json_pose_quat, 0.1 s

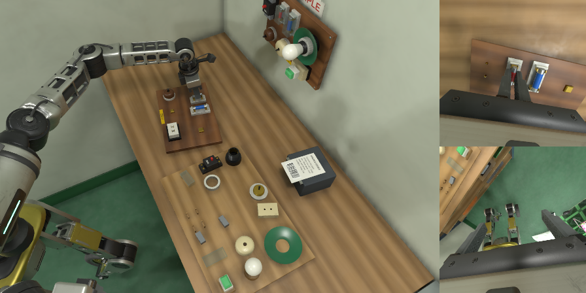R 352 -197 331, 0 0 -100, 0 -100 0, 110. L 408 616 55, 13 4 -99, 31 -95 0, 9. Base. Camera 576 -224 933, -6 57 -82, 100 9 -1
{"right": {"position": [0.352, -0.197, 0.331], "rotation": [0.000, -1.000, 0.000, 0.000], "gripper": 0.110}, "left": {"position": [0.408, 0.616, 0.055], "rotation": [0.012, -0.986, -0.155, -0.067], "gripper": 0.009}, "base": [0.000, 0.000, 0.000]}

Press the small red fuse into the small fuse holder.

{"right": {"position": [0.352, -0.196, 0.331]}, "left": {"position": [0.408, 0.616, 0.049], "rotation": [0.010, -0.985, -0.155, -0.075], "gripper": 0.000}}
